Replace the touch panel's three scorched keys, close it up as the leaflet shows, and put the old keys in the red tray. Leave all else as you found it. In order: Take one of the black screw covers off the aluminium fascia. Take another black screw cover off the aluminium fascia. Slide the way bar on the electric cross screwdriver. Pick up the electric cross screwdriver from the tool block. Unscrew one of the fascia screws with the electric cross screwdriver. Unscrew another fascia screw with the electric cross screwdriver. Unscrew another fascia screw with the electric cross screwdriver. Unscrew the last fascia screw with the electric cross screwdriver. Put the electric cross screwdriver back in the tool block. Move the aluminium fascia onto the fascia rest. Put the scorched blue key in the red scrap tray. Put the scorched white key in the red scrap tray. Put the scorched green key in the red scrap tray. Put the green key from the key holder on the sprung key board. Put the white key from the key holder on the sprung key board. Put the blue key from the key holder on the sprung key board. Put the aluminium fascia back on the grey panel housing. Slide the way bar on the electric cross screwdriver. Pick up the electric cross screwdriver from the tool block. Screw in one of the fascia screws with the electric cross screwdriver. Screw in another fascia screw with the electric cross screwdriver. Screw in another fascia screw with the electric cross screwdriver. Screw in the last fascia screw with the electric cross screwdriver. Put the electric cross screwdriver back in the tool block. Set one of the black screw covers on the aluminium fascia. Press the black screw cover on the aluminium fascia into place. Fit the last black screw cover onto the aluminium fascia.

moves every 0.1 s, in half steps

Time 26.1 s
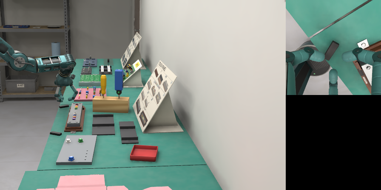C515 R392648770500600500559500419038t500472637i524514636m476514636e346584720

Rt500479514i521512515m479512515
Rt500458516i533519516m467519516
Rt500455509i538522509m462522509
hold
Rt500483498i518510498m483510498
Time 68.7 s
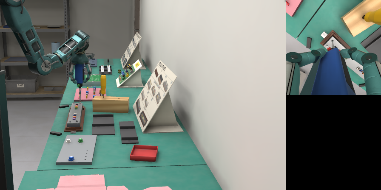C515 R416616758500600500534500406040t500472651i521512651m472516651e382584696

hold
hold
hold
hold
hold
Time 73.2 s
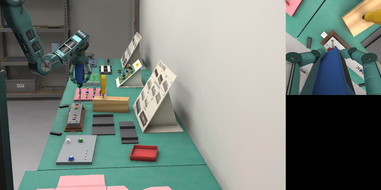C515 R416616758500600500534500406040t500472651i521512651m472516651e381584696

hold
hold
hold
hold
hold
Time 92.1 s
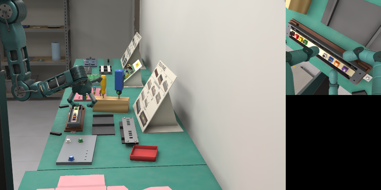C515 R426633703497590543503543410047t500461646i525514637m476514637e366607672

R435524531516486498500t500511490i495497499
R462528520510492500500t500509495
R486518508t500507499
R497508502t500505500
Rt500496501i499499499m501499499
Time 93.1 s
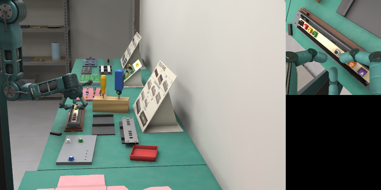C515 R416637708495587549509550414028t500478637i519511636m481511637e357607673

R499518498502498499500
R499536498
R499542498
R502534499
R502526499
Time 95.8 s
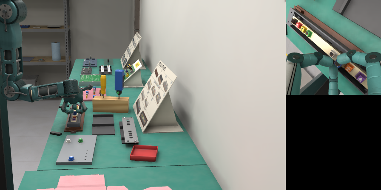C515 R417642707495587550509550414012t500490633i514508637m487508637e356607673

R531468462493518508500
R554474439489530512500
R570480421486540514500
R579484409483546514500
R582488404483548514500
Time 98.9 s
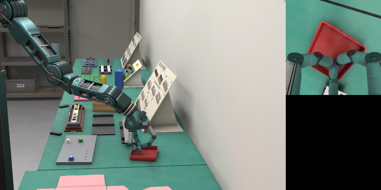C515 R499652611521598497403521513012t500490633i514508637m487508637e414582644

R500518500
hold
hold
hold
hold
Rt500497501i495497496m504498496
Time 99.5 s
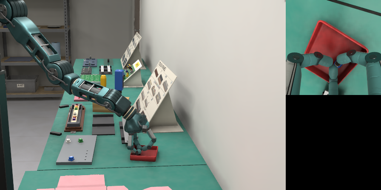C515 R499654611521598497403521513012t500490633i514508637m487508637e414581644

Rt500493503i500500499m499500499
Rt500491503i503502500m496502500
Rt500493502i504502500m495503500
hold
Rm498501500
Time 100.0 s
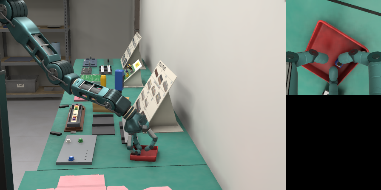C515 R499654611521598497403521513024t500480636i518510636m482510636e414581644

hold
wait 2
R500480500t500498500i501501500m499501500
R500460503501498502500
R487454516501490502500
R472460535502482503500
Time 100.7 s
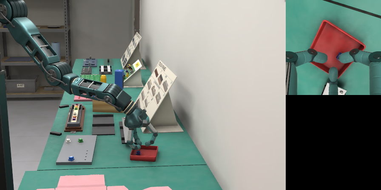C515 R499648612521598498403521510027t500478636i519511636m481511636e412584645

R447464562504468505500
R431464583505456506500
R419470597507450505500
R416474603508446504500
R415480606509444505500
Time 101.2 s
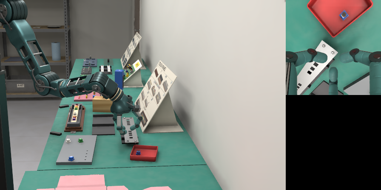C515 R481639633517598508405518476028t500478636i519511636m481511636e397597653

R415482606511444504500
R414484607511444501500
R412486605513444500500
R412488605512444498500
R414488604513446497500
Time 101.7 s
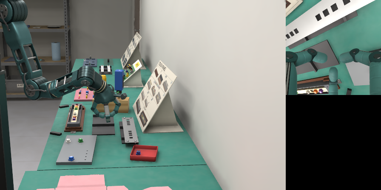C515 R459635660509597522427521435028t500478636i519511636m481511636e384603662

R415490606515446496500
R414492607516446495500
R414496607517446492500
R414498607518446491500
R414500607518446488500
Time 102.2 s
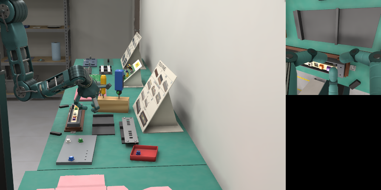C515 R437633687502593536465534413028t500478636i519511636m481511636e370607669

R414502604518448488500
R419508600518452488500
R427514591518456488500
R444520568515468490500
R464522544511480494500
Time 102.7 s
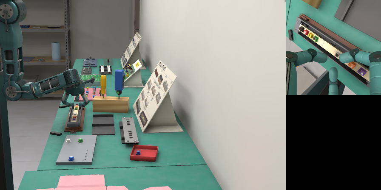C515 R418635711496588547505547412028t500478636i519511636m481511636e357607673

R483516521506490498500
R496508508
hold
hold
R498518501
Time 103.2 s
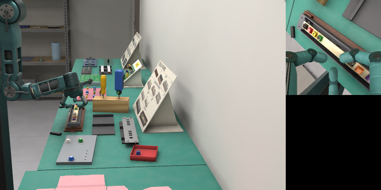C515 R416637714495587549509549414028t500478636i519511636m481511636e356607673

R498536501503500500500
R498542501
R501534502
R501526502
R500518500
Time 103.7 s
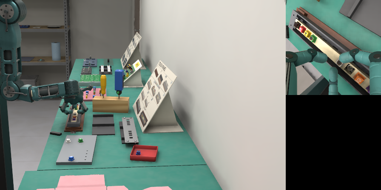C515 R416646714494586550509551414028t500478636i519511636m481511636e355607673

R500510500500502500500
hold
hold
hold
Rt500505500i495497500m505497500
Ri491495500m508495500
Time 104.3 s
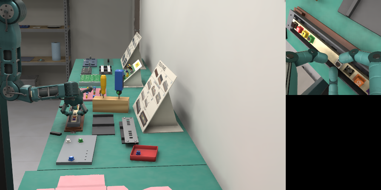C515 R416647714495586550509551414023t500480636i517510636m483510636e354607673

Rt500505500i496498500m504498500
Rt500504500i496497500m504497500
Rt500503500i500500499m501500500
Rt500504500
Rt500500499i497498498m503498498
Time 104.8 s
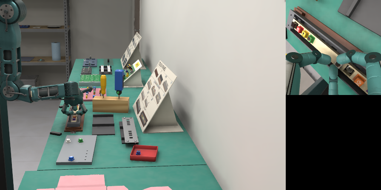C515 R416647714495586550509551414014t500486636i514508636m486508637e354607673

Rt500501498i494497497m505497496
Rt500502497i492495495m508496494
hold
hold
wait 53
R500492500
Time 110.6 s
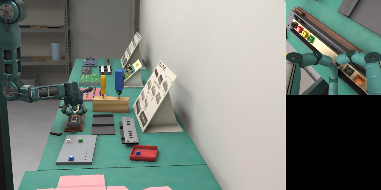C515 R416647714495586550509551414012t500488633i514508637m486508637e354607673

R499482498
R502472496
R510466490498504501500
R531464468494516505500
R549470443491528507500
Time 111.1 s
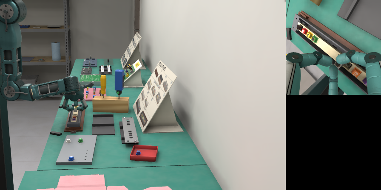C515 R418640711496587549504549413012t500488633i514508637m486508637e356607673

R569476422486538508500
R580482408485544510500
R587486400485548510500
R588492399483550508500
R588494399485550507500
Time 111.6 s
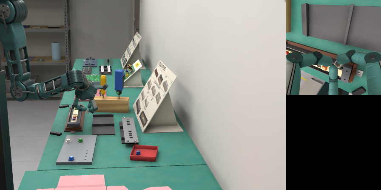C515 R439636688505592538466537414012t500488633i514508637m486508637e369607670

R587496400487550506500
R588498399487552503500
R588500399488552502500
R588502399490552500500
R588504399489552499500
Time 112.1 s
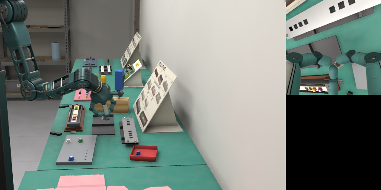C515 R461635661516596524430528434012t500488633i514508637m486508637e382604662

R588506399490552497500
R590506401493552495500
R588508399494552492500
R587512400494554492500
R588514402495552491500
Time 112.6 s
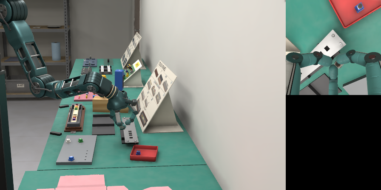C515 R484637635526596510408528471012t500488633i514508637m486508637e395598654

R588516402497552490500
R582522407498548488500
R574526416498544488500
R555530438497532490500
R534528463497520492500
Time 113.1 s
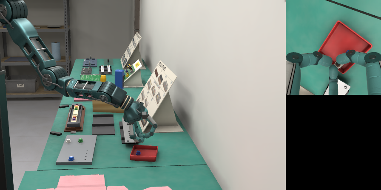C515 R503643612535594498407535507012t500488633i514508637m486508637e408587646

R516520485498510497500
R505508496499504498500
hold
hold
hold
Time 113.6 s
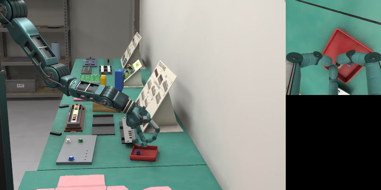C515 R505645610537593495408537511012t500488633i514508637m486508637e410585645

hold
hold
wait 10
R500520503
R500538503499500498500
R498544501
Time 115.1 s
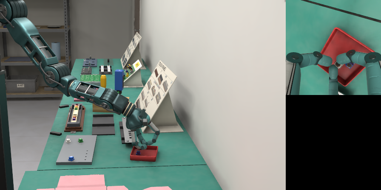C515 R505649610537593495408537511012t500488633i514508637m486508637e411585645

R500532500
R499518498
hold
hold
hold
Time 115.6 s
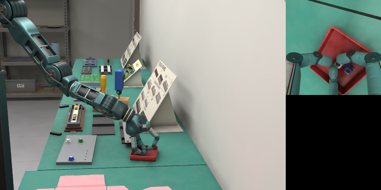C515 R505654610537593495408538511012t500488633i514508637m486508637e413583644

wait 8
Rt500498501i494497496m506497496
Rt500495502i499499498m501500498
Rt500492503i503502499m497502499
Ri504502500m496502500
Rt500496501i504503500m496502500
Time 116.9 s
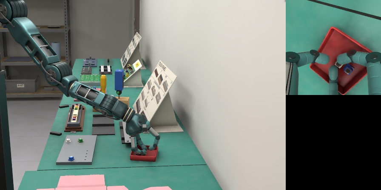C515 R505654610537593495408538511020t500481636i516509636m484509636e413583644

Ri502501501
hold
hold
hold
R501482502t500498501i502501500m499501501
R501462504500498500500t500498500
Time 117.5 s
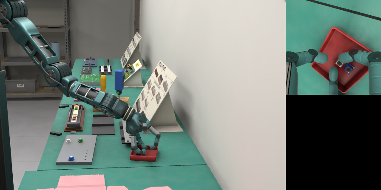C515 R505651610537593495408538511026t500479637i518511637m482511636e412584645

R490456516501494502500m499501500
R475462533501486504500
R455468559499476506500
R439470581499466508500
R428474598499460511500
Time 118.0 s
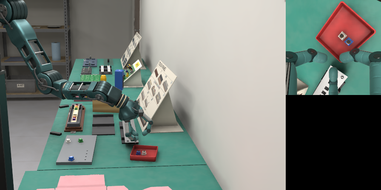C515 R495642624533594501406533493028t500478636i520511637m481511636e402593651

R425476605500456510500
R424480607502454509500
R424482607502454509500
R424484607503454508500
R424486607505454506500
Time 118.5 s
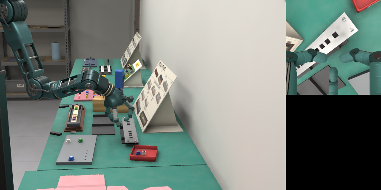C515 R475637651524596512414527457028t500478636i520511637m481511636e388602661

R424488607507454505500
R422488608507454505500
R422490608507452502500
R423490609508452501500
R423492609510454500500
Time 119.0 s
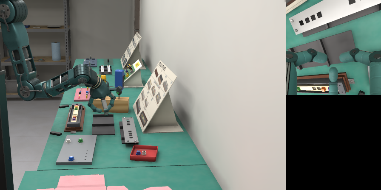C515 R455634679515596524437528428028t500478636i520511637m481511636e376606668

R425492608510454500500
R423494609512454498500
R424496607513454497500
R422498608513454497500
R422500608513454494500
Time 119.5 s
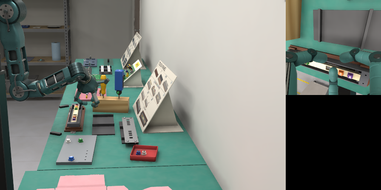C515 R435633707505593536470536412028t500478636i520511637m481511636e365607672

R422502611515456493500
R423504609517456492500
R427508601517460492500
R434514591515464493500
R452520569512474496500
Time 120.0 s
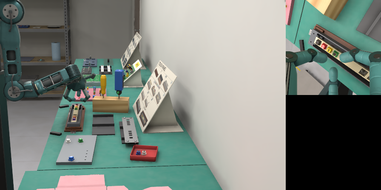C515 R416635732497588546504547412028t500478636i520511637m481511636e357607672

R471522544510482497500
R487516523
hold
hold
hold
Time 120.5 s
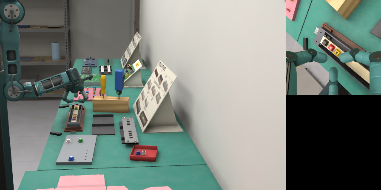C515 R413637736495587549509550414028t500478636i520511637m481511636e356607671

R500518500
R500536500
R498542501
R500534500
R500526500
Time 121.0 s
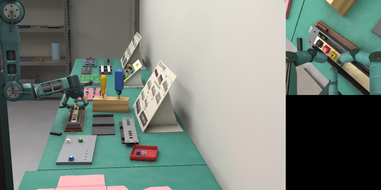C515 R413645736495587550509550414028t500478636i520511637m481511636e356607671

R500518500
R500510500501500502500
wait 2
R500500500
Rt500503500i497498499m502499500
Rt500505500i495497499m507496500
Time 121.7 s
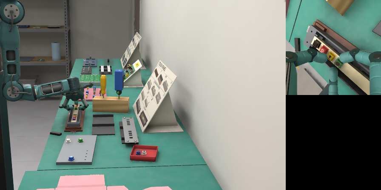C515 R413647736494586550509550414027t500478636i519511637m481511636e356607671

Rt500505500i495497500m506497500
Rt500504500i496498500
Rt500503500i496498500m504498500
Rt500503500i496498500
Rt500501500i499500500m501500500
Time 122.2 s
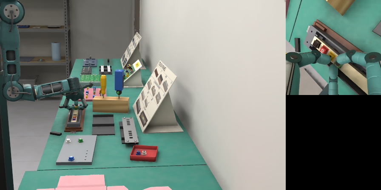C515 R413647736494586550509550414015t500485636i514508637m487508637e356607671

Rt500500499i497498497m503498497
Rt500502498i494497495m506497495
Rt500503497i493496494m507496494
hold
hold
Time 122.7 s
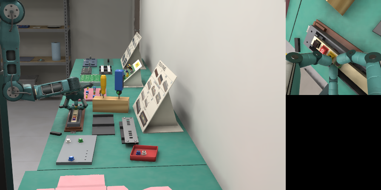C515 R413647736494586550509550414013t500488633i514508637m487508637e356607671

hold
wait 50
R500492500
R500482500
R502472496
R507466489498504501500
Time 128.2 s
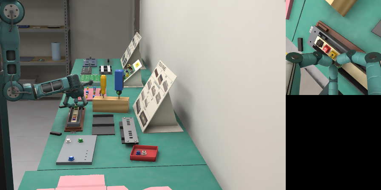C515 R414643736495586550509550414013t500488633i514508637m487508637e356607671

R523464471494512502500
R541468449491522505500
R560472424489532509500
R572476407486538508500
R578480399485542510500
